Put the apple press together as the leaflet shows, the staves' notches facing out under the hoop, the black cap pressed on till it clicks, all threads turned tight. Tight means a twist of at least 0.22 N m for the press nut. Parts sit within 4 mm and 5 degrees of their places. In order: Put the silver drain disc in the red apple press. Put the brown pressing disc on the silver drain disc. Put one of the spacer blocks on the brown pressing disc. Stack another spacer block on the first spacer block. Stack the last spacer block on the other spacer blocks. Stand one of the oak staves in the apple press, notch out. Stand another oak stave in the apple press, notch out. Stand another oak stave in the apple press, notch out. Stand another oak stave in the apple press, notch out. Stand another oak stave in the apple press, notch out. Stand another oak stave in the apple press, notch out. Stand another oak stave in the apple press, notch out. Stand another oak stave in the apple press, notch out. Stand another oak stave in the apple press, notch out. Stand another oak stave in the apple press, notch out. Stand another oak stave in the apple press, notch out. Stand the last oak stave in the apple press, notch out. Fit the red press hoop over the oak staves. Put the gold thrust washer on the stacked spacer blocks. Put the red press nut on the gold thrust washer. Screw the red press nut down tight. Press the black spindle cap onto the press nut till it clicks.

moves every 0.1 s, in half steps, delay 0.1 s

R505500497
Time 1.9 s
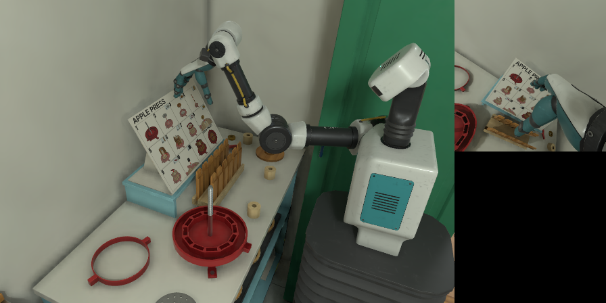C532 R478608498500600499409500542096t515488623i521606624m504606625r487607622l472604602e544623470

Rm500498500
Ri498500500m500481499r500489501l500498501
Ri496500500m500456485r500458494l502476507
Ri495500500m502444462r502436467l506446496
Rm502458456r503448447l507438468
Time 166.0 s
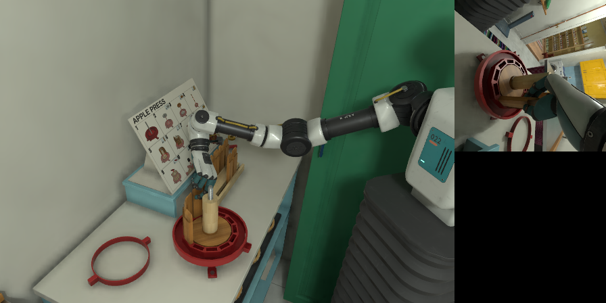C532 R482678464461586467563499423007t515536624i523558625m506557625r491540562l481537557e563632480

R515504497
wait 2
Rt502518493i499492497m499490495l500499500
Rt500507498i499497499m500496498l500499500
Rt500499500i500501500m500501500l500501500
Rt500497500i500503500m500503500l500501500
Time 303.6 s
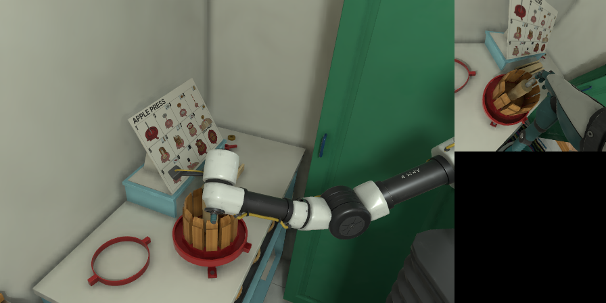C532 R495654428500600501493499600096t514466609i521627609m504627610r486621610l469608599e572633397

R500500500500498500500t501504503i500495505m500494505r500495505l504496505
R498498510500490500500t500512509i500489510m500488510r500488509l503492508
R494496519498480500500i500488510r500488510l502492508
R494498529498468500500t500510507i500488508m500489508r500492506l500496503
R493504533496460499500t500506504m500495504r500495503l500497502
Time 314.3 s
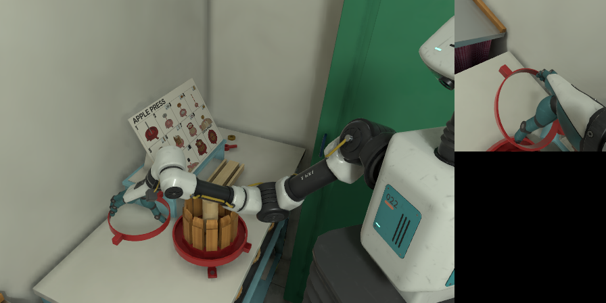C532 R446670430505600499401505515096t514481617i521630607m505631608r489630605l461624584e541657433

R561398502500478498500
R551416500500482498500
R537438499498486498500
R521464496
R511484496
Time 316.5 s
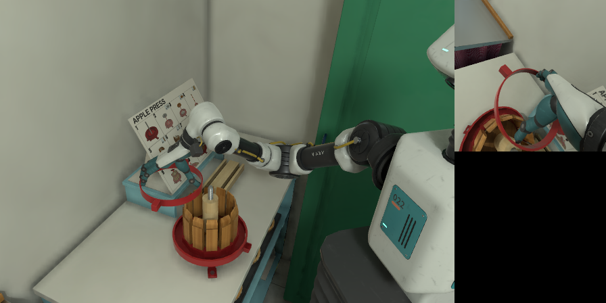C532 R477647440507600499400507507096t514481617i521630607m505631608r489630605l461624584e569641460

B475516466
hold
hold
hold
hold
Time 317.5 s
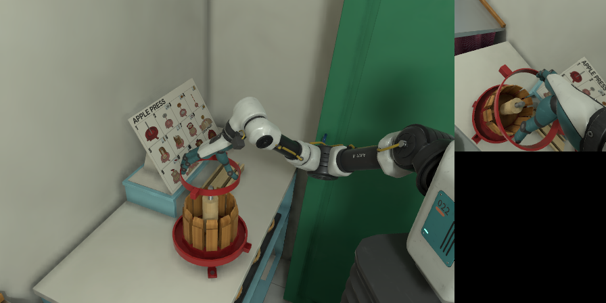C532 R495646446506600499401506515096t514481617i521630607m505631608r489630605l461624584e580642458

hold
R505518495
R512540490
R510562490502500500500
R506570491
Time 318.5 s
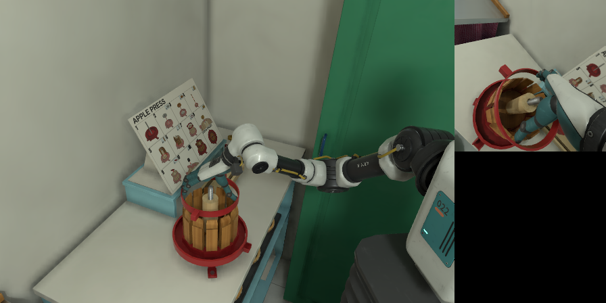C532 R494666445506600499401506515096t514481617i521630607m505631608r489630605l461624584e589651453

hold
hold
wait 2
R501500494
R501504494502502500500
R503508496
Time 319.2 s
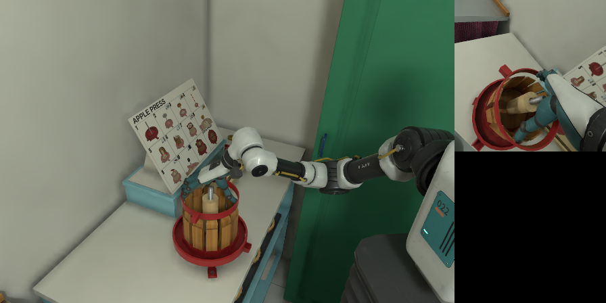C532 R495667445506600499401506515096t514481617i521630607m505631608r489630605l461624584e589652453

R503508496
R503508496
R501508494500500500500
R501508494
R501508494
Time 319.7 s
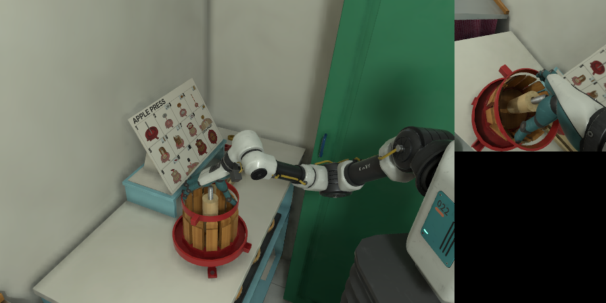C532 R495670446506600499402506516096t514481617i521630607m505631608r489630605l461624584e590653451

R503506496
hold
hold
hold
Rt504488495i500500499m500500499r500500499
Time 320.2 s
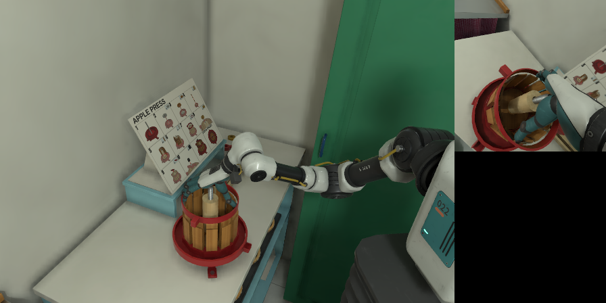C532 R495671446506600499402506516096t514481617i521630607m505631608r489630605l461624584e590654451

Rt505500504i501498504m500496506r498499504
Rt506501503i503494506m499495507r496494507
Rt510502502i504494506m499494507r496494507
R503504496t511501500i502497503m500495506r498499503
Rt503500501i500502500m500494507r500504499
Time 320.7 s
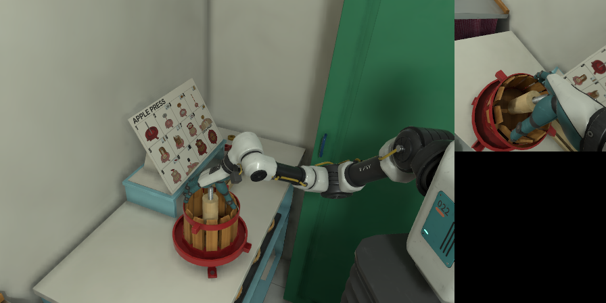C532 R494671445505600500401505516096t526481620i525624613m504626615r485625612l461624584e590654451

Rt497500501i499504498m500493507r501505498
Ri499504497m499494506r501503498
Rt495501500i499503498m499502501
Rt495502501m498512495
Rt491502501m498518490
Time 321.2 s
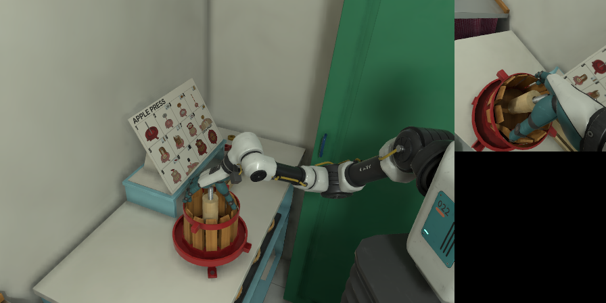C532 R495671446506600499402506516096t522480620i523630610m504624621r486630610l461624584e590654451

Rt491503501m498517490
Rt491503500m499513490
Rt492504500m500502497
Rt493504500m501494503
R501498494m501491506
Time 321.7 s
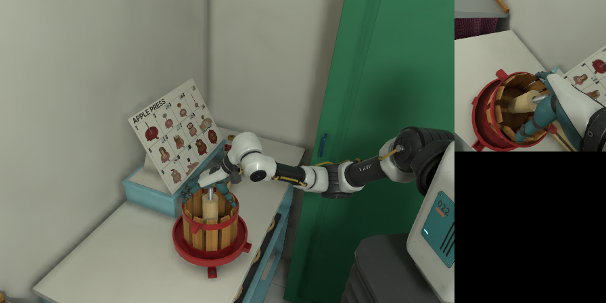C532 R495671446506600499402506516096t509483620i523630610m503639611r486630609l461624584e590654451

R501480494t499502501m501493505
R501460494m501493504
R501442496t501500500m501497502
R503436495i501499501m500500502r499500501
R503442496
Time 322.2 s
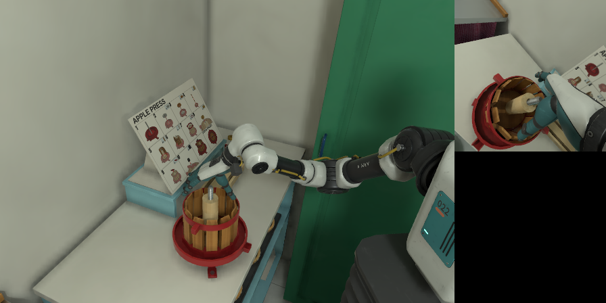C532 R495663446506600500402506516096t508485621i523630610m504630617r486630609l461624584e588651453

R501454494
R501474494
hold
hold
hold
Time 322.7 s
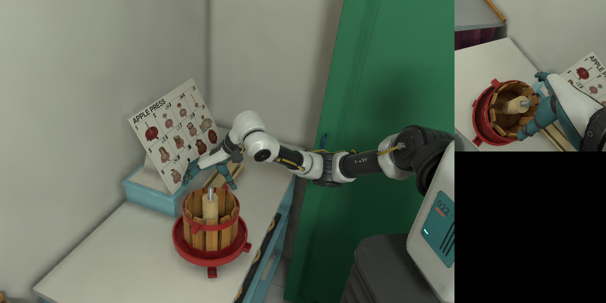C532 R495655446506600499402506516096t508485620i524629611m504632618r485630610l461624584e584647456

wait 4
Rt501500500i500499501
Rt499501500i500493505m500496502r500491505l500499501
Rt501502501i500485509m501488505r501454510l504480515
Rt504503502i500482510m502480506r504418486l512438516
Rt507502502i500483508m502480505r505424456l516419486
Rt504502502i500490505m501486503r503458448l512439460
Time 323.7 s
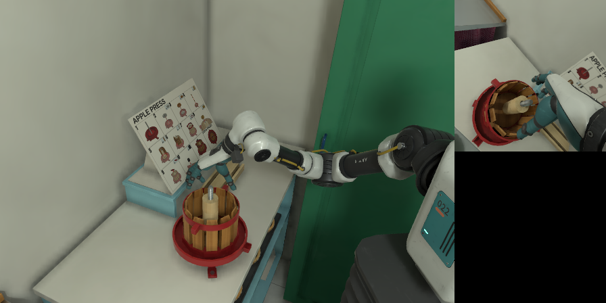C532 R495655446506600499402506516096t512487622i524611622m506613624r489550600l474564600e584647456

Rt503500501r501490468l505475460
Rl500497482
Rr500500496l501500495
R501504486500494500500t500513502i500488502m500488500l501500498
R503508472500482500500i500488501
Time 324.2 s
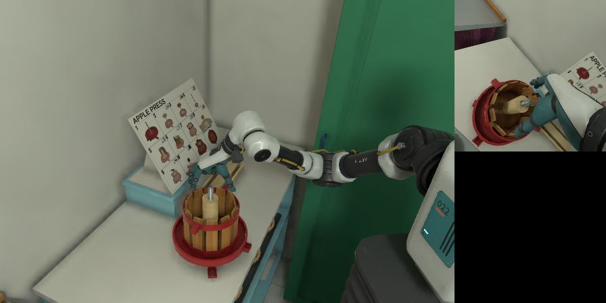C532 R495655446506600500401506516096t515488623i524606624m506606626r490540567l478539561e584647456

R505516454500464502500t500514501i500488500m500489500
R510520439499448504500i500491499m500489500
R519522434499436504500i500489500m500488500
R531520437499428504500i500494500m500488499
R534520441499426504500t500501498i500494500m500495500
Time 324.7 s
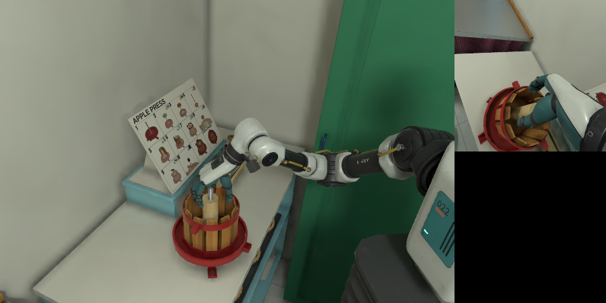C532 R498659432503600502404504471065t515504625i524584625m506584625r490540566l479539560e589645459

R534522441497426504500t500508499i500496500m500497500
R527528444495432503500t500504500i500497500m500498500
R518532451495442503500t501518499i499490499m500489498r500500498l500500498
R509538463496456501500t500503500i500498500m500498500r500501500l500501500
R505542476498474500500t501519497i499492499m500493498r500500499l500500499
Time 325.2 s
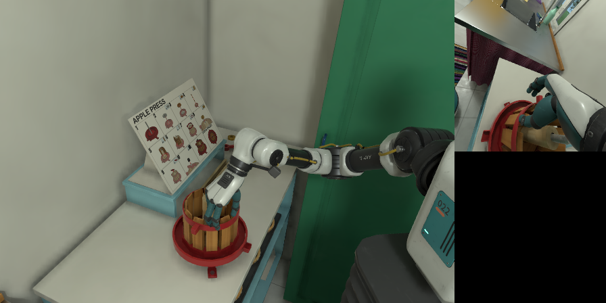C532 R504666421500600500433500426043t516517624i523576625m506575624r490540565l479539559e591646459

R505544487500490500500t499496500i500505500m500506501r500500501l500500501
R505544493
R505532497i501506501
R503516496
hold
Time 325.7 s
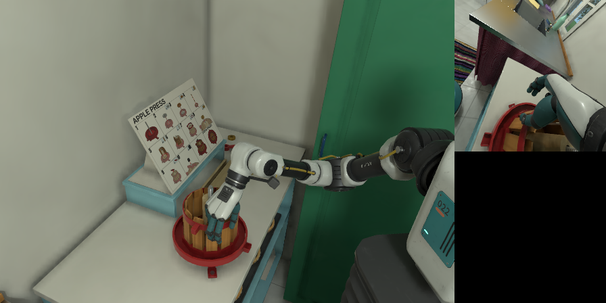C532 R504675420500600500436500423052t514514624i524581626m506580625r490540566l478539560e593651455

hold
hold
R500500500500498500500
R497500504
R495500505
R495502505
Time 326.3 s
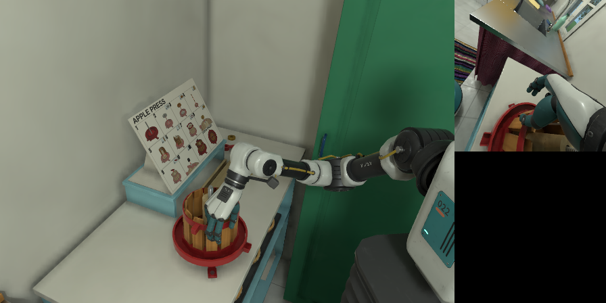C532 R504674421500600500437500423052t514513624i524581626m506581625r490540566l478539560e593650455

hold
hold
hold
hold
hold
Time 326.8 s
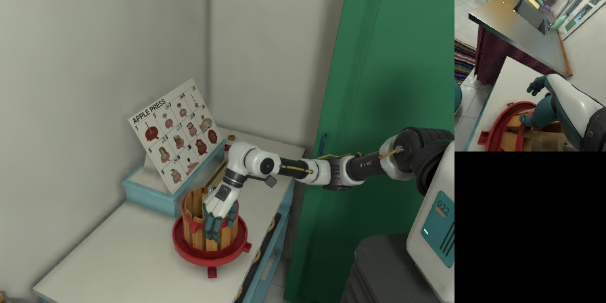C532 R503675422500600500436499423052t515513624i524581626m506581625r490540566l478539560e592650456

hold
hold
hold
hold
R500500498
hold
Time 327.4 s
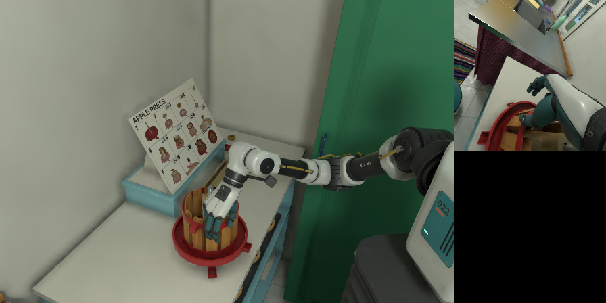C532 R503675422500600500436500423052t515513624i524581626m506581625r490540566l478539560e592650456

hold
hold
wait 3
R506494491
R511484486
R508464489
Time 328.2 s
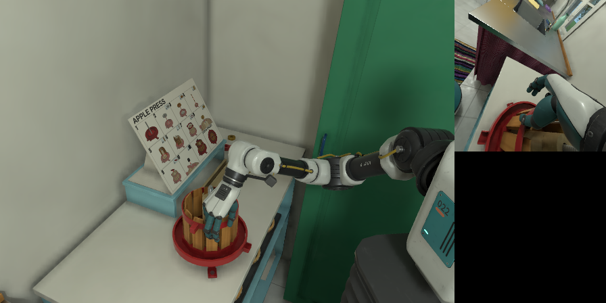C532 R503673421500600500436499423052t515513624i524581626m506581625r490540566l478539560e592649456

R502448498500504500500
R491440523500518500500
R482444547500534498500
R471444576500550498500
R463442593500560500500
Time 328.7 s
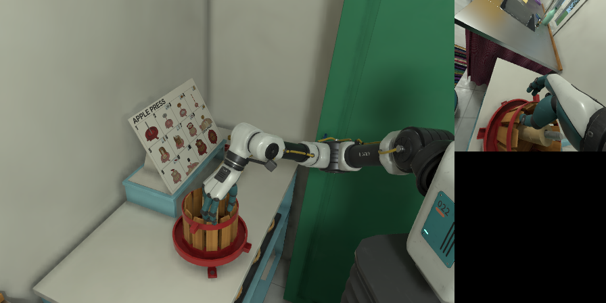C532 R500659430501600500422500437052t515513624i524581626m506581625r490540566l478539560e591636467

R461440602502566500500
R465442605502566500500
R468444608502564500500
R470444610502564500500
R474446611502562500500
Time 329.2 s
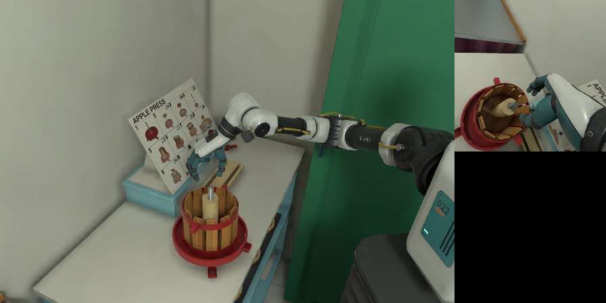C532 R489645457500600500401500489052t515513624i524581626m506581625r490540566l478539560e590622473

R478450610500558500500
R480450612500558500500
R480450612502558500500
R480452610502558500500
R481454608502556500500
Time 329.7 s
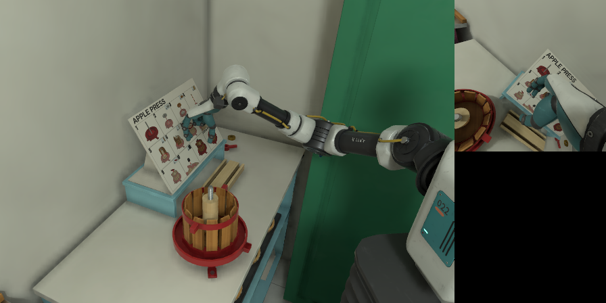C532 R482632486500600499408500538052t515513624i524581626m506581625r490540566l478539560e574626465

R484456601502552498500
R487460595502548498500
R492464584502542498500
R496470573502536498500
R500474561502530498500
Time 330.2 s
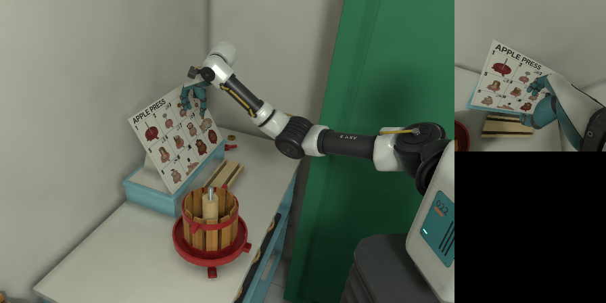C532 R477622512500600499430501572052t515513624i524581626m506581625r490540566l478539560e553615454

R503480547502524498500
R504486529502516498500
R507494507504508499500
hold
hold
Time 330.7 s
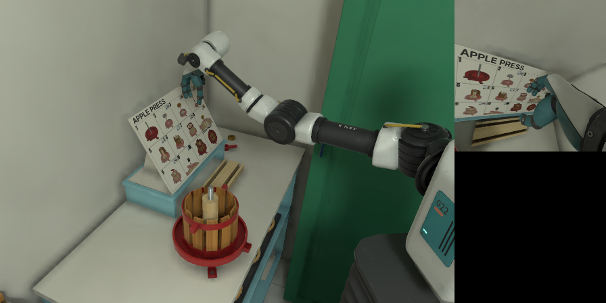C532 R476619521501600499440502580052t515513624i524581626m506581625r490540566l478539560e547603450

R513494488502500502500
R512490490
R510488490503500505500 B500497498
B502490493
R512490492 B505480486
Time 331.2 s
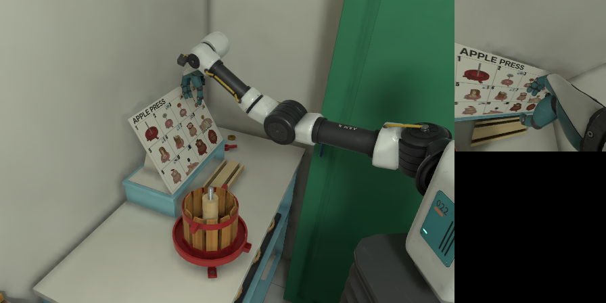C532 R477618522501600500441501580052t515513624i524581626m506581625r490540566l478539560e547604452

R513498498 B508470479
R512510502 B510461472
R512516500496502499500 B512454467
B513448464
R509498477500500500500 B513444462
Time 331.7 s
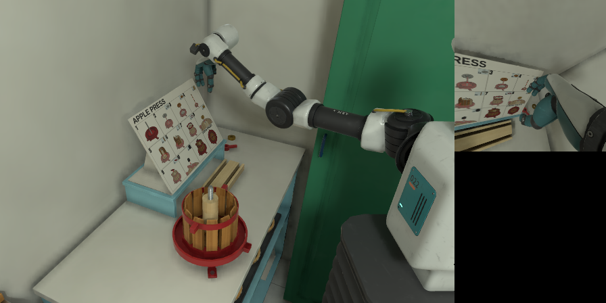C532 R488619557501600498450502586052t515513624i524581626m506581625r490540566l478539560e550603478

B513444461
B513447462
R520484492 B513450464
R516482491505500505500 B511456468
R509476484 B509462473
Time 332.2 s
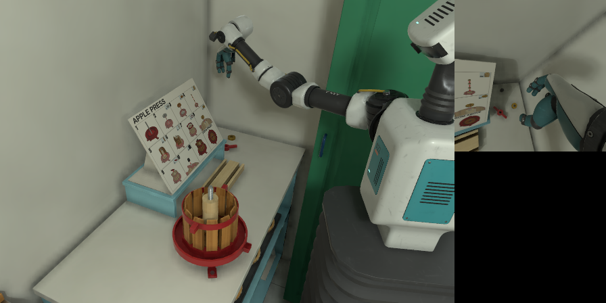C532 R507620597502600498461503592052t515513624i524581626m506581625r490540566l478539560e559604512

B507471480
R523484496 B505481487
R527494499503502505500
R522500494
R513504484500502502500
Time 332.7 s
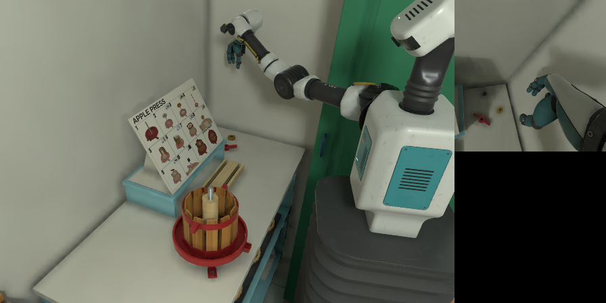C532 R514617610500600500464500593052t515513624i524581626m506581625r490540566l478539560e565604524

R509504484
R508510491498502500500
R511514496
hold
R514506491
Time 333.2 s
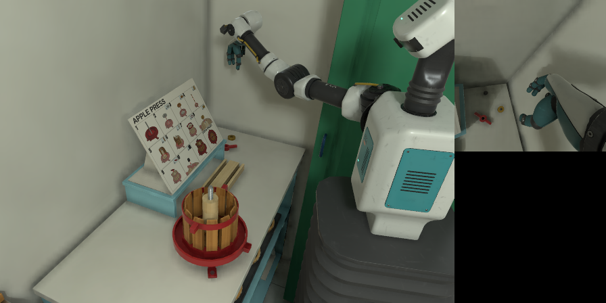C532 R514619610501600499465501594052t515513624i524581626m506581625r490540566l478539560e564603524

hold
hold
hold
R513504488
R512510490e482484490
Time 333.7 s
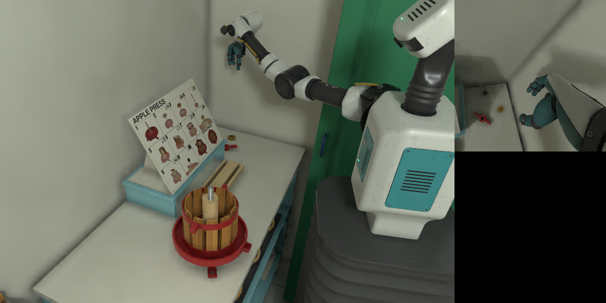C532 R514618609501600500465501593052t515513624i524581626m506581625r490540566l478539560e565603524

R512518490e480494490
R512528490e478504489
R512538490e478514489
R510544490e478522489
R510550490e479530492
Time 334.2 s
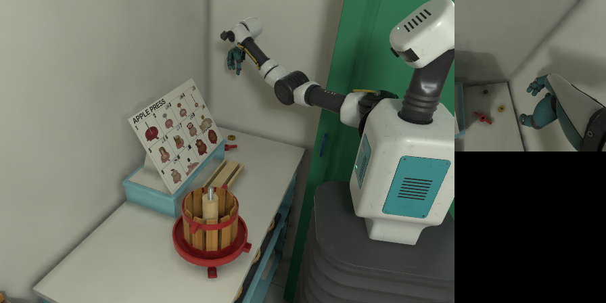C532 R514626610501600500465501594052t515513624i524581626m506581625r490540566l478539560e565610524

R510560490e481540492
R510560490e481540492
R510556490e479536492
R512548492e479532492
R512548492e477532493
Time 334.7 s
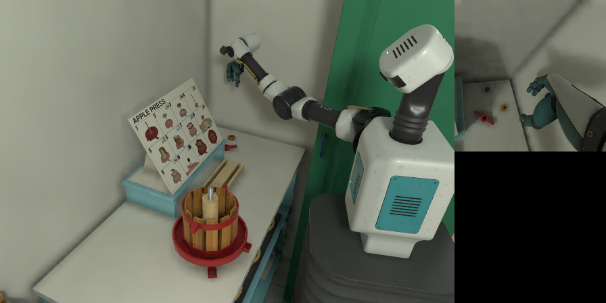C532 R514640610501600500465501594052t515513624i524581626m506581625r490540566l478539560e565625525

R510546492e475532493
R508548489e475534493
R508550491e477536493
R510548492e477536493
R510548492e477536493
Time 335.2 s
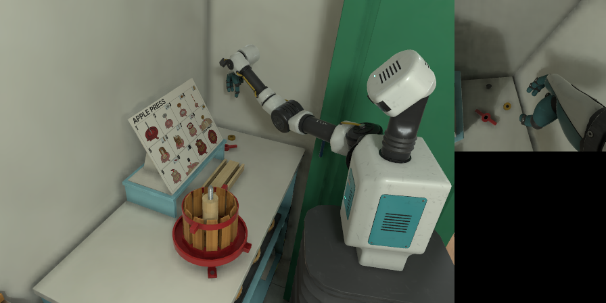C532 R514652610501600500465501594052t515513624i524581626m506581625r490540566l478539560e565639526

R510544492e477536493
R508548491e476538495
R507546493e474538495
R507548493e474540495
R509548494500500500500e474542495
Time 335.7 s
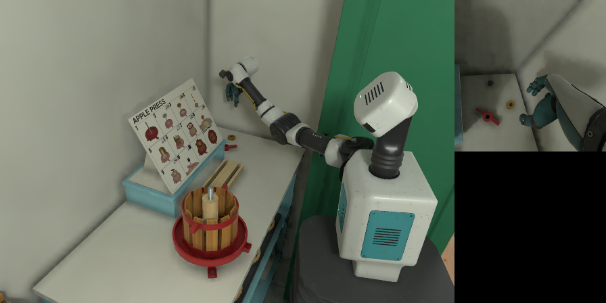C532 R514663610501600500465500594052t515513624i524581626m506581625r490540566l478539560e565650527

R510550492e476546497
R509550494e476546497
R507548493e476546497
R507544493e474544497
R507546493e476546497
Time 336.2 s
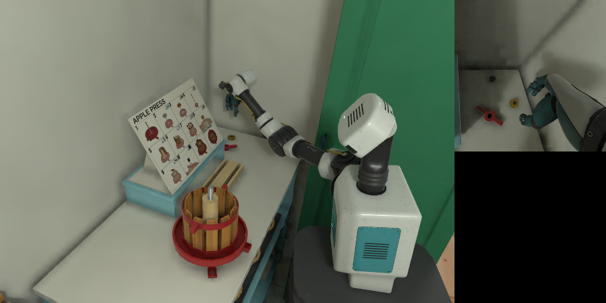C532 R514676609501600500464501593052t515513624i524581626m506581625r490540566l478539560e565667529

R509544494e476546499
R509546494e478548500
R509544494e476548499
R507540495e474546499
R509528496e470540498
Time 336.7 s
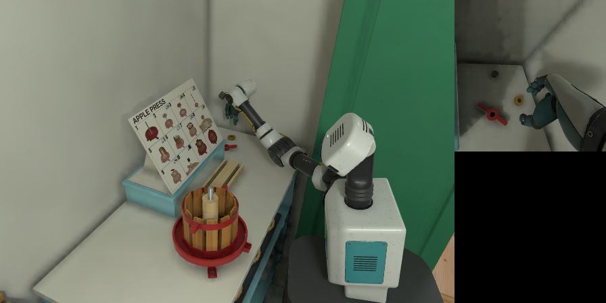C532 R514686609501600500464501593052t515513624i524581626m506581625r490540566l478539560e566678531

R507520493e470530496
R509510494502502502500e473516495
hold
hold
R507504493
